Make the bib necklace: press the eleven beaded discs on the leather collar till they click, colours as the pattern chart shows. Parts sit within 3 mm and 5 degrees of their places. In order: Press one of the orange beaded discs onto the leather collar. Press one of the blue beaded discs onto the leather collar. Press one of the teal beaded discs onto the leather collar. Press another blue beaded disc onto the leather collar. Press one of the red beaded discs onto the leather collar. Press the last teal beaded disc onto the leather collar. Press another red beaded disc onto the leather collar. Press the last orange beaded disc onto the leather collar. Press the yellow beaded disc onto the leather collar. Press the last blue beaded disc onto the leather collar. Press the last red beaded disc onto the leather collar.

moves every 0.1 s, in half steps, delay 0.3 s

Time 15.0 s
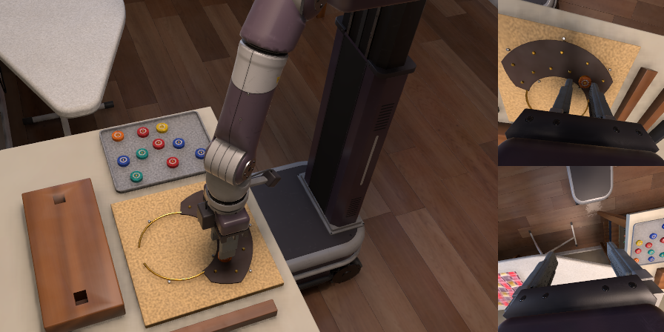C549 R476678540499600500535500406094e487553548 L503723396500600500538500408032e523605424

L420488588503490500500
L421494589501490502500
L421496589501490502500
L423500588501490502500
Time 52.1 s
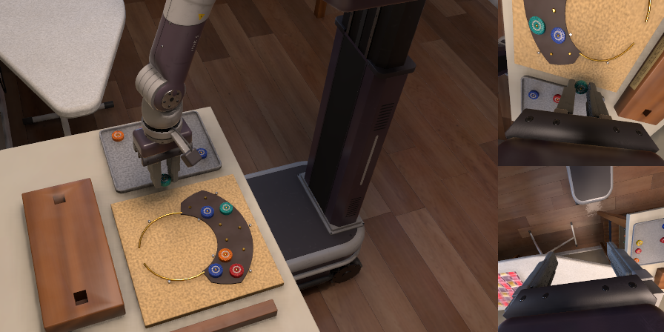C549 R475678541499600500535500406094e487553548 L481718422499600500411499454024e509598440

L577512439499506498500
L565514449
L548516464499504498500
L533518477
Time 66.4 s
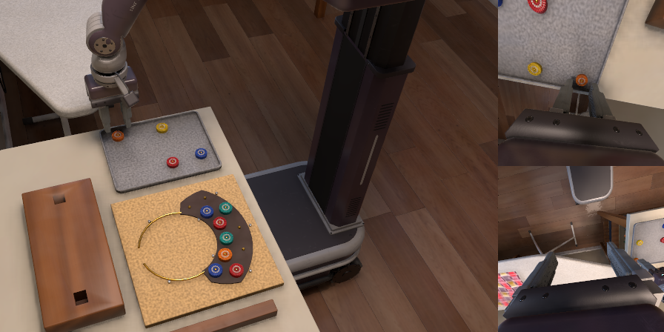C549 R475678541499600500535500406094e487552548 L448726467501600500408500461032e490614474

hold
hold
hold
hold
L503498497
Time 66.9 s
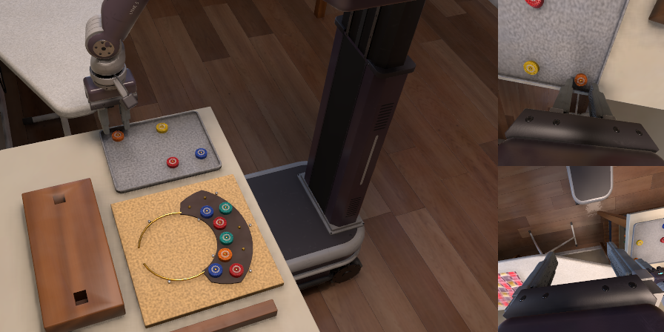C549 R475678541499600500535500406094e487552548 L447727467500600500408500461032e491615474

hold
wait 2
L504510499
L506520495
L506520495
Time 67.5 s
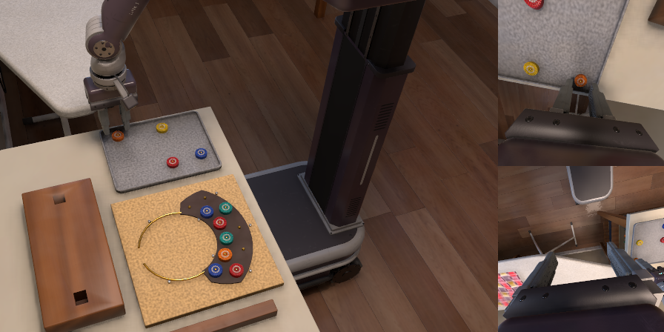C549 R475678541499600500535500406094e487552548 L448727467500600500408500461032e491615474

L503516497
L500512500
L501508502
L501502502
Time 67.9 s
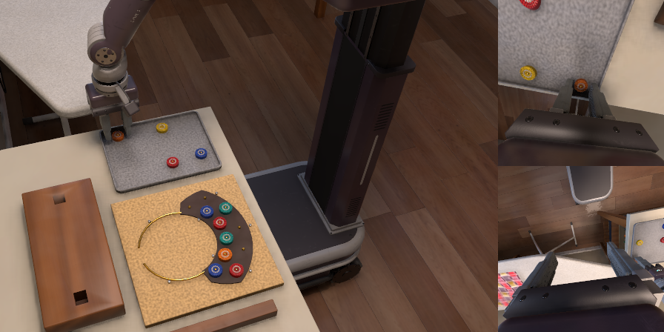C549 R475678541499600500535500406094e487552548 L448731466500600500408500461032e491618473

L503500500
hold
hold
L503498500500500500468
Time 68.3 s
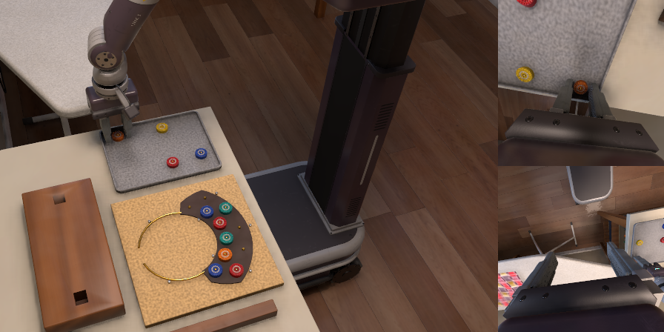C549 R475678541499600500535500406094e487552548 L448733466500600500408500461032e491620473

hold
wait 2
L501488502
L501472502
L512456490500498500500
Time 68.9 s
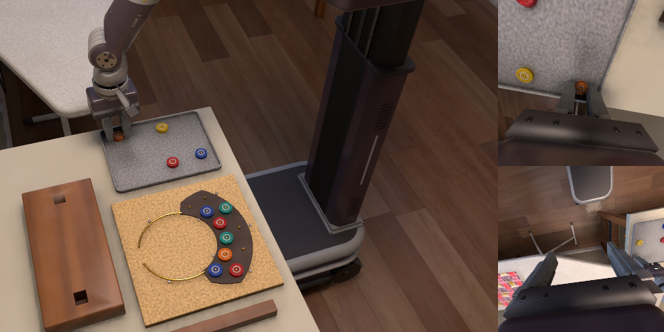C549 R475678541499600500535500406094e487552548 L448733466500600500408500461024e491620473

L529448470500492500500
L548450448500486500500
L563458429502486499500
L573470419500486497500
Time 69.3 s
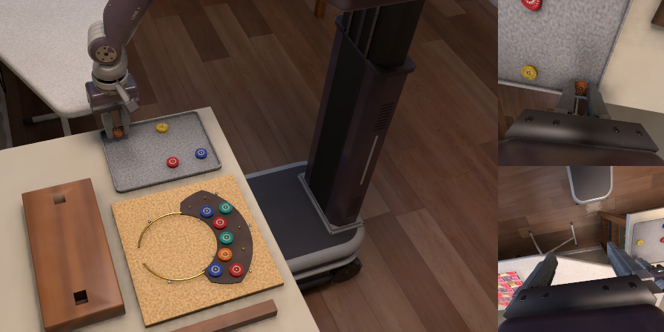C549 R475678541499600500535500406094e487553548 L449726465500600500409499459024e491611471

L577480415500486497500
L577490415499486498500
L576496416499486498500
L576502416499484498500
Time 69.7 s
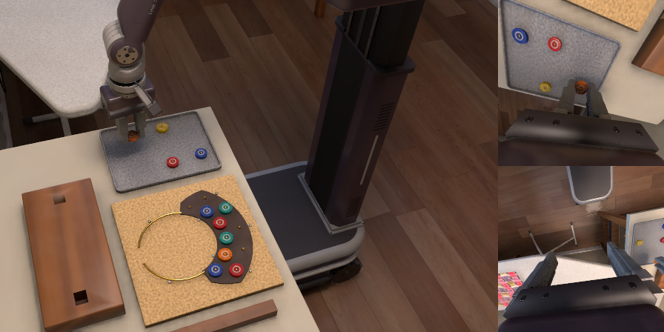C549 R475678541499600500535500406094e487553548 L462719450499600500413500450024e497600459

L578508416499484498500
L570510421499486498500
L559514436499486498500
L543518455499488498500
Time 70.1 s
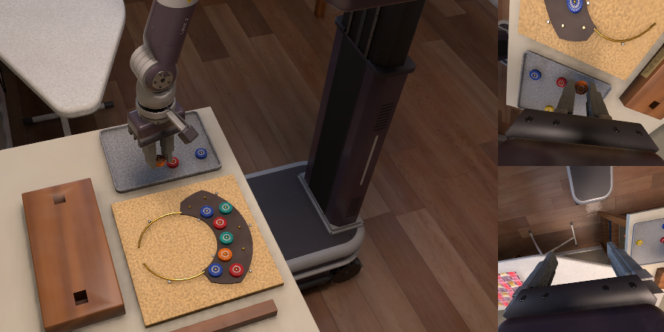C549 R475678541499600500535500406094e487553548 L475718435500600501418500442024e503598450

L529518472499492498500
L517516486497496500500
L508510493
L503506500
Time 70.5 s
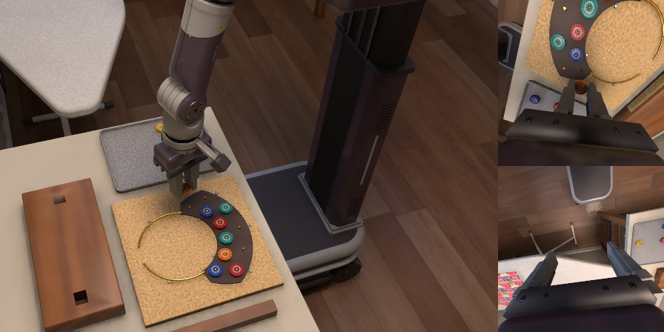C549 R475678540499600500535500406094e487553548 L488722421500600501425501434024e510601438

hold
hold
hold
hold
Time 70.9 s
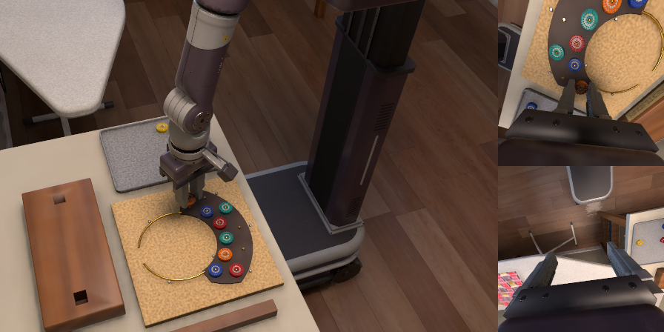C549 R475678541499600500535500406094e487553548 L489724419500600500425500433024e511603438

hold
L501498504
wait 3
L503512500
L504524499
L504524499
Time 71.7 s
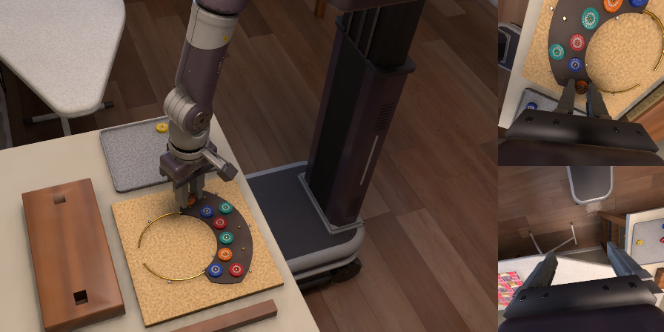C549 R475678541499600500535500406094e487553548 L489724419500600500425500433024e511603438

L502516499
L501512502
L501510502
L501508502
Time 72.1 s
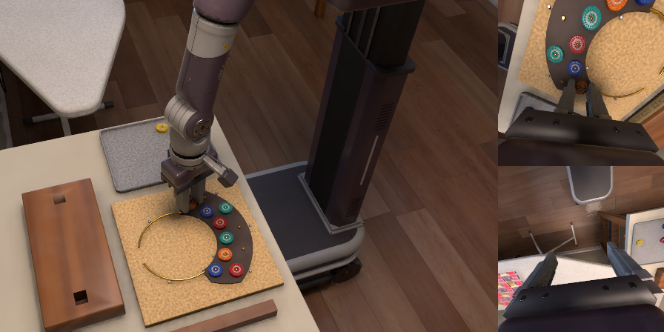C549 R475678541499600500535500406094e487553548 L489728419500600500425500433024e511607437

hold
hold
L501506502500500500514
L501504502500500500507
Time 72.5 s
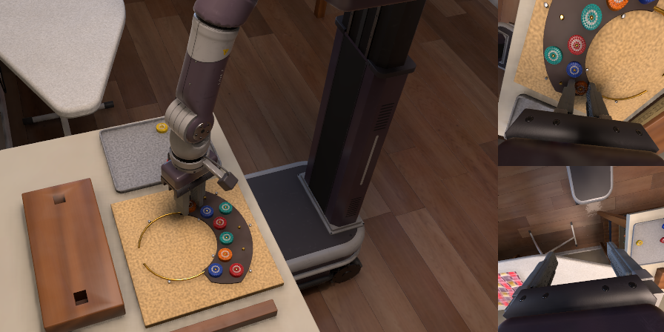C549 R476678541499600500535500406094e487553548 L489730419500600500425500433024e510608437

L501496502
L501492502
L501476502
L501462507
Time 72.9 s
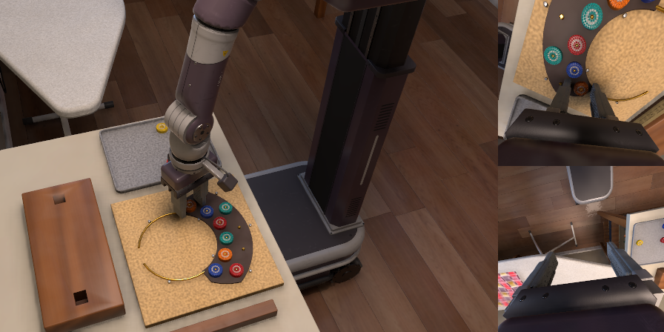C549 R475678541499600500535500406094e487553548 L489730419500600500425500433036e510609437

L493462525500502500500
L485470550500504500500
L478476575500504500500
L469482590500504500500
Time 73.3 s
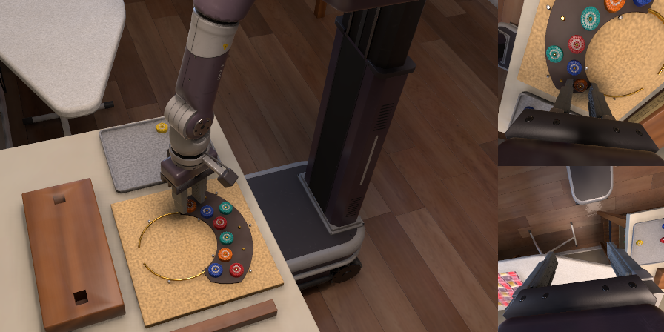C549 R475678541499600500535500406094e487553548 L489726419500600500425500433031e511605438

L467488600502506499500
L467492600501506502500
L470496600501504502500
L470500600503504500500
